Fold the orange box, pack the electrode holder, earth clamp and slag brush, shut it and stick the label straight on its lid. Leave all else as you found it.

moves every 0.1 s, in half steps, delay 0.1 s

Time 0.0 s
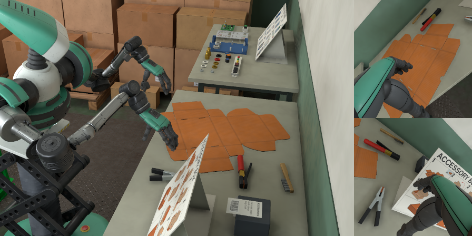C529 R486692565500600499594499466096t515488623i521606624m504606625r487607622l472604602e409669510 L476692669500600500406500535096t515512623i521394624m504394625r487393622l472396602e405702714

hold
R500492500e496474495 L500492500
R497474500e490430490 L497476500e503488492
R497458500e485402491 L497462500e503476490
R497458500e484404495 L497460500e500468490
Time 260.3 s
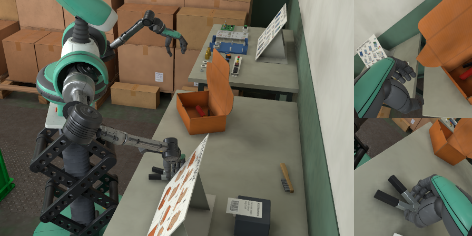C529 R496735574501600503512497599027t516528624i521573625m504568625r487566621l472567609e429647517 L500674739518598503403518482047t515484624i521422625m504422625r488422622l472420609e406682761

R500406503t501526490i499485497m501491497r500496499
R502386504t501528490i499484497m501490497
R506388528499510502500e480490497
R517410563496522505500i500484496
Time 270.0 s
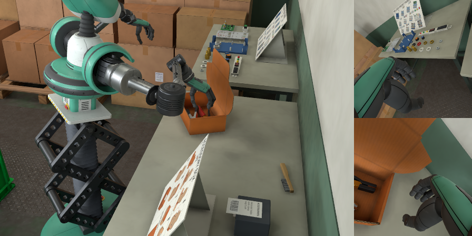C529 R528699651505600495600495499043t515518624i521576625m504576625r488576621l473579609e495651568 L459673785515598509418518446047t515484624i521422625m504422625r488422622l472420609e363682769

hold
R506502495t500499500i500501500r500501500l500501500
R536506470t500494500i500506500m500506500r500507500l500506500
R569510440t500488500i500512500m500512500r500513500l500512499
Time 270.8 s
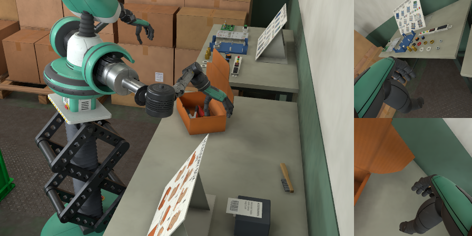C529 R549701631505600495600495499088t515496624i521599626m504598626r488597622l472598606e484647557 L459673785515598509418518446047t515484624i521422625m504422625r488422622l472420609e363682769

R588512422i500507499r500510500l499507496
R588512419
R588512419
R588512419l500503498
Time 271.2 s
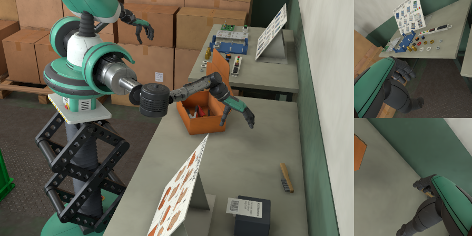C529 R567704614505600495600495499096t516488623i521605624m504606626r488607622l472602604e482646555 L459673785515598509418518446047t515484624i521422625m504422625r488422622l472420609e363682769

R589512420501498498500
R589512420
R589510420
R588512422
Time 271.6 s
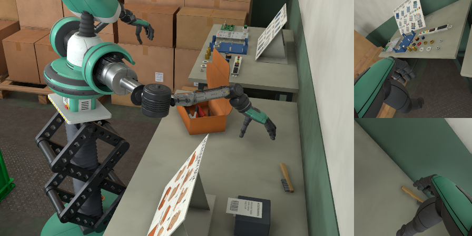C529 R585706596505600495600495500096t516488623i521606624m504606626r488607622l473601604e484648557 L459673785515598509418518446047t515484624i521422625m504422625r488422622l472420609e363682769

R588512422
R583510428e541518542
R554506456e531508532
R523502487
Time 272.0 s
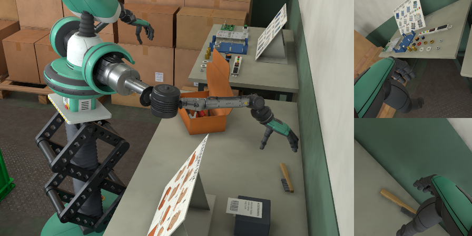C529 R601708581505600495600495500096t516488623i521606624m504606626r488607622l473601604e492651564 L459673785515598509418518446047t515484624i521422625m504422625r488422622l472420609e363682769

hold
hold
R499500504
hold
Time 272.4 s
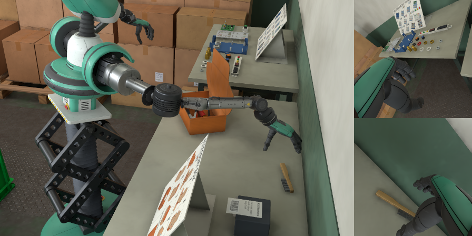C529 R601708581506600495600494500096t516488623i521606624m504606626r488607622l473601604e492651564 L459673785515598509418518446047t515484624i521422625m504422625r488422622l472420609e363682769

R501502506
R501502508
hold
hold
hold
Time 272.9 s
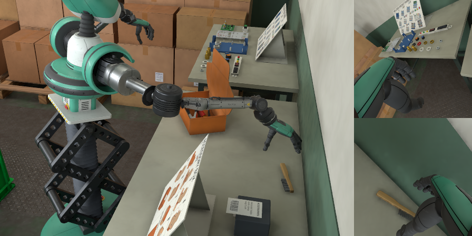C529 R601708582506600495600494500096t516488623i521606624m504606626r488607622l473602604e492651564 L459673785515598509418518446047t515484624i521422625m504422625r488422622l472420609e363682769

hold
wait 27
R501536498
R501572496
R502592494500502500500
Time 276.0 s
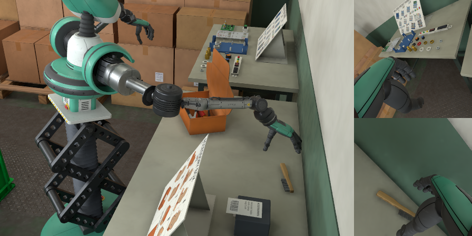C529 R601713582506600495600494500096t516488623i521606624m504606626r488607622l473603603e493653566 L458673785515598509418518446047t515484624i521422625m504422625r488422622l472420609e363682769

R502590494
R500582497500502500500
R500570497
R500556500
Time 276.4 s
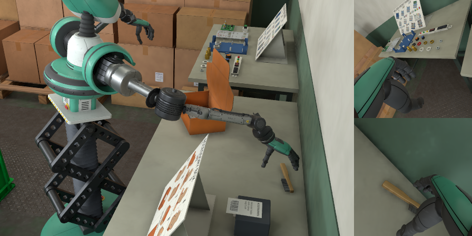C529 R602731580505600495600495499096t516488623i521606624m504606626r488607622l473603603e495658570 L459673785515598509418518446047t515484624i521422625m504422625r488422622l472420609e363682769

R499544502
R500524503
hold
hold
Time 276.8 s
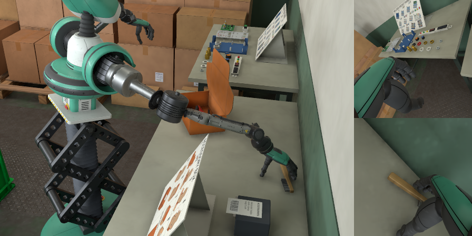C529 R602738580505600495600495499096t515487623i521606624m504606626r488607622l472603603e496661572 L459673785515598509418518446047t515484624i521422625m504422625r488422622l472420609e363682769

hold
Rt499500500
Rt499508502i500494502m500498500r500498500l500498501
Rt500510502i500491502m500495500r500495500l500496502
Ri500492501l500496502
Rt500507501m500496500r500495500l499495502
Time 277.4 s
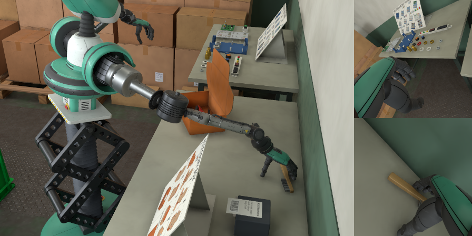C529 R602738580505600495600495499093t515493624i521599626m504603626r488604622l473598605e496661572 L459673785515598509418518446047t515484624i521422625m504422625r488422622l472420609e363682769

Rt500506500i500497499m500496500r500495500l499495502
Ri500496500m500496500r500495500l499495502
Rt500505500i500495500m500496500r500495500l500494501
Rt500507500i500495500m500495500r500495500l500496500
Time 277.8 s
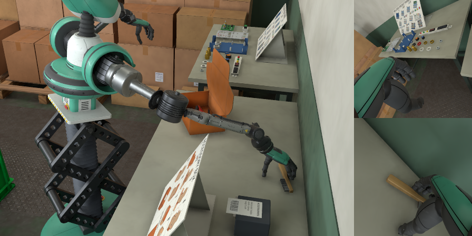C529 R602738580505600495600495499084t515497624i521594625m504598625r488598622l473589609e496661572 L459673785515598509418518446047t515484624i521422625m504422625r488422622l472420609e363682769

Rt500507501i500495500m500495500r500495500l500498500
Rt501507501i500495500m500495500r500495500l499501499
Rt501507501i500495500m500495500r500495500l499503498
Rt501506500i500495500m500495500r500495500
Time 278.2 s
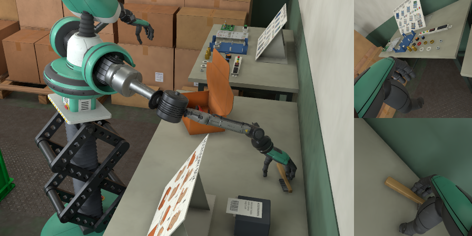C529 R601738580505600495600495499075t514500624i521588625m504593625r488591622l474582611e496661572 L458673785515598509418518446047t515484624i521422625m504422625r488422622l472420609e363682769

Ri500495500m500495500r500495500l499508498
Rt501505500i500495500m500495500r500495500
Rt500506500i500495500m500495500r500495500l499507498
Rt500507500i500495500m499495500r500495500
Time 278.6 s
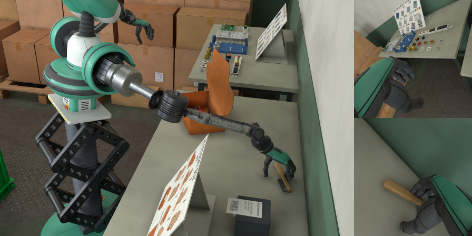C529 R602738580505600495600495499066t515503624i521582625m505586625r488585622l473589609e496661572 L458673785515598509418518446047t515484624i521422625m504422625r488422622l472420609e363682769

Ri500495500m499495500r500495500
Rt501507500i500495500m500495500r500495500
Rt501507501i500495500m500495500r500495500
Ri500495500m500495500r500495500
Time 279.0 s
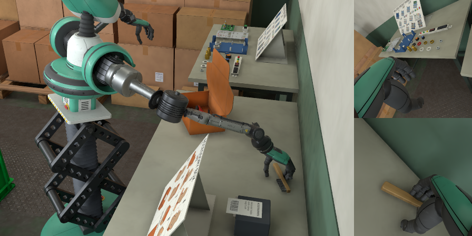C529 R602738580505600495600495499055t514508624i521576625m504580626r488579622l473589609e496661572 L458673785515598509418518446047t515484624i521422625m504422625r488422622l472420609e363682769

Rt500506500i500495500m500495500r500495500
Ri500495500m500495500r500495500
Rt500505500i500495500m500495500r500495500
Rt501505500i500495500m500495500r500495500
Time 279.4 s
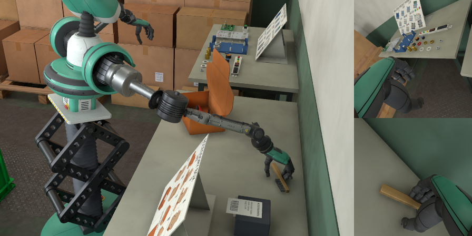C529 R602738580505600495600495499046t514512624i521570625m504574626r488573622l473589609e496661572 L458673785515598509418518446047t515484624i521422625m504422625r488422622l472420609e363682769

Rt501506500i500495500m500494500r500495500
Ri500495500m500494500r500495500
Rt500506500i500495500m500494500r500495500
Rt500506500i500495500m500494500r500495500
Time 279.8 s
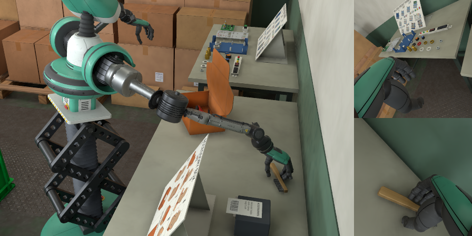C529 R602738580505600495600495499036t515514624i521564626m504567626r488567622l473589609e496661572 L458673785515598509418518446047t515484624i521422625m504422625r488422622l472420609e363682769

Rt500506500i500494500m500494500r500495500
Rt500506500i500494500m500494500r500495500
Rt501506500i500494500m500494500r500495500
Rt501507500i500494500m500494500r500495500
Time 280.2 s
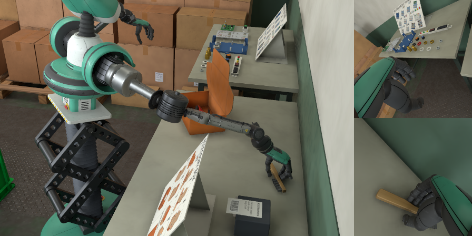C529 R602738580505600495600495499025t514518625i521558626m504560626r488561622l473589609e496661572 L458673785515598509418518446047t515484624i521422625m504422625r488422622l472420609e363682769

Rt501507500i500494500m500494500r499495500
Rt500507500m500494500r499495500
Rt500507499i500497499m500495499r500495500
Rt501513497i499493497m500497498r500491500
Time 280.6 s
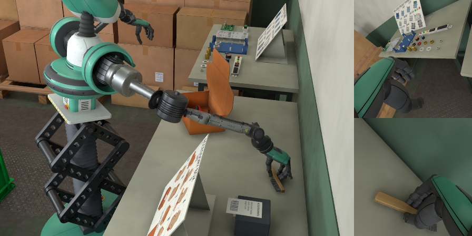C529 R602738580505600495600495499016t515522625i521552626m504554626r487556622l472589609e496661572 L458673785515598509418518446047t515484624i521422625m504422625r488422622l472420609e363682769

Rt502525493i499488495m501495496r501496499l500501500
Rt504534488i498483492m501493495r501495498l501500500
Rt503533488r501495497l501500500
Rt502533488i497481491m500492496r500495498
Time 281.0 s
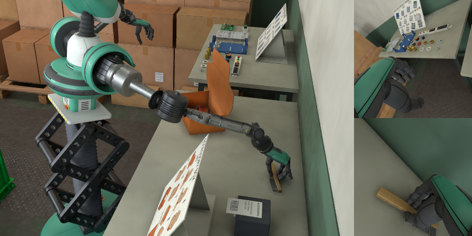C529 R602738580505600495600495499013t516524624i523551626m504552625r488553622l472590609e496661572 L458673785515598509418518446047t515484624i521422625m504422625r488422622l472420609e363682769

Ri495482492m500493497
Rr501495498
Ri496481491
R499492502
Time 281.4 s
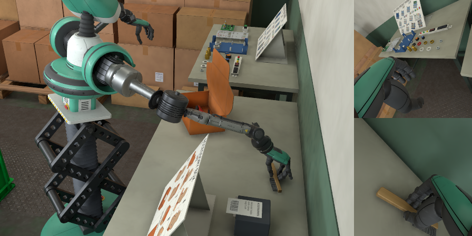C529 R602738580505600495600494499012t516525624i523552626m504553625r487552622l472589609e496661572 L458673785515598509418518446047t515484624i521422625m504422625r488422622l472420609e363682769

R500474503
R502446501
R499420504
R496394505
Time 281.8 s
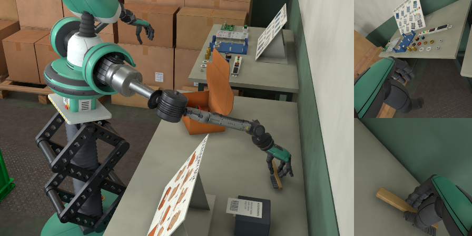C529 R602731580506600495600494499012t516525624i523552626m504552625r488552622l472589609e494657568 L459673785515598509418518446047t515484624i521422625m504422625r488422622l472420609e363682769

R490382510
R465396529500498500500
R434424553499496502500
R409456569499494502500
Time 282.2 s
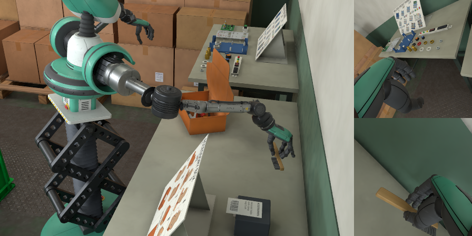C529 R597709583506600495600494499012t516525624i523552626m504552625r488552622l472589609e487649560 L459673785515598509418518446047t515484624i521422625m504422625r488422622l472420609e363682769

R397476577500494500500
R393490579502494501500
R392494581500494503500
R393496579500494503500i496480490r501494497
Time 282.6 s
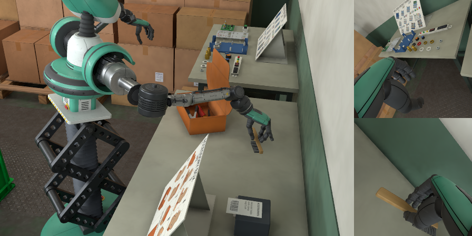C529 R576703598507600495600493503012t516525624i523552626m504552625r488552622l472589609e477644552 L459673785515598509418518446047t515484624i521422625m504422625r488422622l472420609e363682769

R392496581500492503500e471490482
R394496582500492503500e477496487
R395496583502492501500e485502491
R403498590502494501500
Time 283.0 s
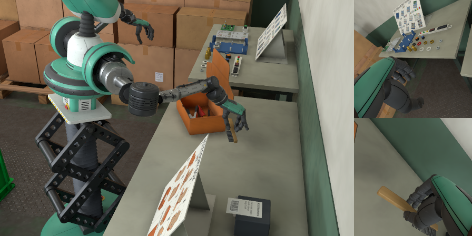C529 R554702614508600495599493508012t516525624i521552626m504552625r488551621l472589609e472643549 L459673785515598509418518446047t515484624i521422625m504422625r488422622l472420609e363682769

R413496600502494501500
R431502613499492502500m501494497r500497498
R449504622499492502500
R466506630499492502500
